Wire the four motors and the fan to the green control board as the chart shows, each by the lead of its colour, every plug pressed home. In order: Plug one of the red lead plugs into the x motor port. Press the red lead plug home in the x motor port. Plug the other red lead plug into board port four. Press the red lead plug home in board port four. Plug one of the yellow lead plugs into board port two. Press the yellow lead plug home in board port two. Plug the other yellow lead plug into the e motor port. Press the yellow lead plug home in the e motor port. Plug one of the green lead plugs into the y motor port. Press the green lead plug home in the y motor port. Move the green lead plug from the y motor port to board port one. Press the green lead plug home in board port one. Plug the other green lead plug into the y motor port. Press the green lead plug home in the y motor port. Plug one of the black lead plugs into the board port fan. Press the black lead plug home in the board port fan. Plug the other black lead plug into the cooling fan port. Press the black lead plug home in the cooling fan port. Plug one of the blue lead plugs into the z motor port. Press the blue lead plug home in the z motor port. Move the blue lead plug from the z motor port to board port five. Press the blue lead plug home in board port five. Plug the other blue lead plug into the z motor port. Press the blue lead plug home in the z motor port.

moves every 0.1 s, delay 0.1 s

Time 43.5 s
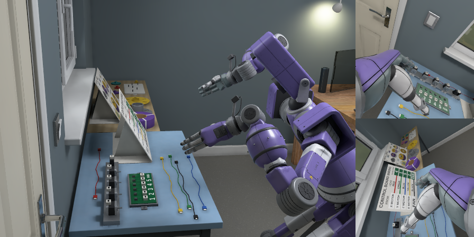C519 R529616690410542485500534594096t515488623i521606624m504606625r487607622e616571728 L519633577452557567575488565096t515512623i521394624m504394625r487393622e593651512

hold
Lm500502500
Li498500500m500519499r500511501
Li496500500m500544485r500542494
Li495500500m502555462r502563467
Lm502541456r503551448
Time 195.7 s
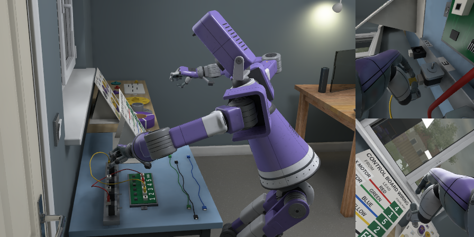C519 R496628759432570523427438471014t517527606i517567608m507543574r490540566e618596748 L428692645418556489514500401004t517466607i518440608m506455563r489457556e488631561

L501501500t500501500i499500500
Lt500502500i499498500
Lt500503501i499498500
Lt500503501i500497500
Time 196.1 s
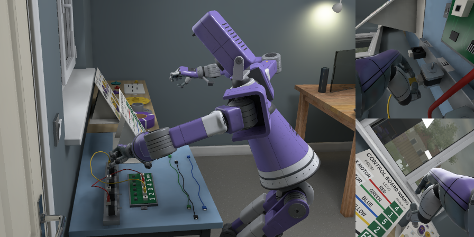C519 R496628759432570523427438471014t517527606i517567608m507543574r490540566e618596748 L428692645418556489514500401006t517467607i518439608m506455563r489457556e488631561

Lt500503500i499496500
L500499500m500501505r500502505
L499494500501500500500m500502507r500501505
L497488500502500500500t501500500m500501508r501501505
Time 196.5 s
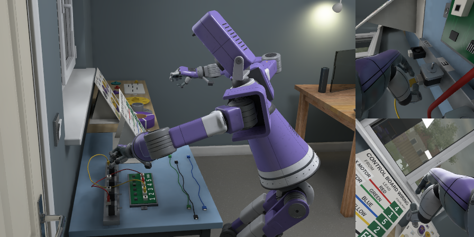C519 R496628759432570523427438471014t517527606i517567608m507543574r490540566e618596748 L428692645418556489514500401011t517471607i517435608m506456565r489458558e488631561

L496485499502500501500i500501500m500500506r501501505
L497486499502500501500m500500504r500501505
L498491499i500501499m500500503
Lr500500502
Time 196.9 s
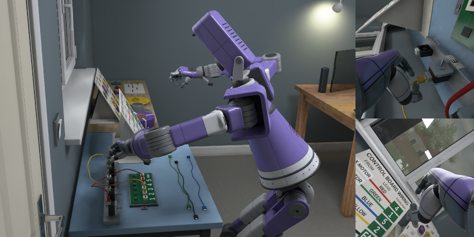C519 R496628759432570523427438471014t517527606i517567608m507543574r490540566e618596748 L427686645418556491514503401011t518471607i517435608m506457573r490460565e488629560

L500500500
hold
hold
hold
hold
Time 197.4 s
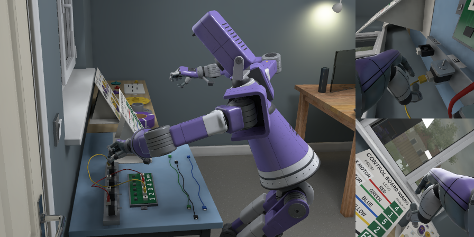C519 R496628759432570523427438471014t517527606i517567608m507543574r490540566e618596748 L427686645418556491514503401010t518471607i518435608m506457574r490460566e488629559

hold
L496500499t500496499i501504500e499497501
L493500498t500495499i501505500e499497501
L494500498t500496500e499497501
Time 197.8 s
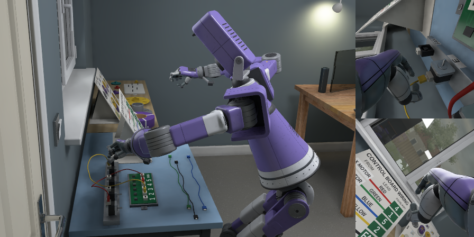C519 R496628759432570523427438471014t517527606i517567608m507543574r490540566e618596748 L426686645418556491514503401009t518470607i518436608m506457574r490460566e488628560

Lt500498500i500505500
Lt500499500i500505500
Lt500498500i500505500
L502501501t500497500i501505500
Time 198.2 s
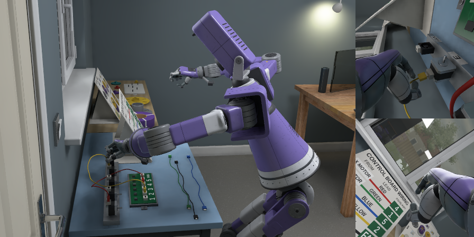C519 R496628759432570523427438471014t517527606i517567608m507543574r490540566e618596748 L425686644418556491513503401002t518466606i518442608m507457574r490460566e488627560

L504502501t500497500i501505500
L506503502t500497500
L505503501t500497500
L504505501t500496500i501505499
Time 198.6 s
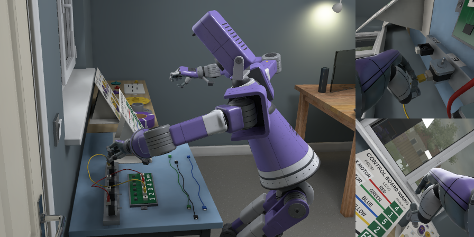C519 R496628759432570523427438471014t517527606i517567608m507543574r490540566e618596748 L426687645418556491514503401000t518463606i519448608m507457574r490460566e488628560

L502507500t500496500
L501510499t500495500i500504499
L501513498t500495499
L502515497t500494499
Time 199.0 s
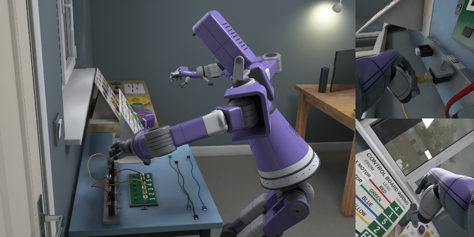C519 R496628759432570523427438471014t517527606i517567608m507543574r490540566e618596748 L427687645417555491514504401000t517461608i520450608m506457574r490460566e488629560

L502516497
L501516498t501494499
Lt501494499
Lt501494499
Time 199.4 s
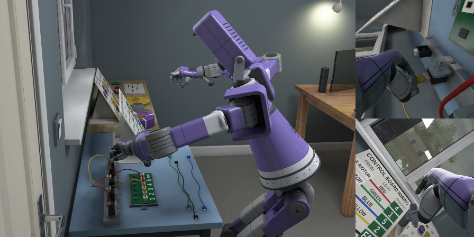C519 R496628759432570523427438471014t517527606i517567608m507543574r490540566e618596748 L427688645417555491513504401000t517459608i519449608m507457574r490460566e488630560

Li500501500
L499513498t501497498i500502499
Lt501495497i501505498m500500498r500500498
Lt502493495i502507496m500500497r500500497
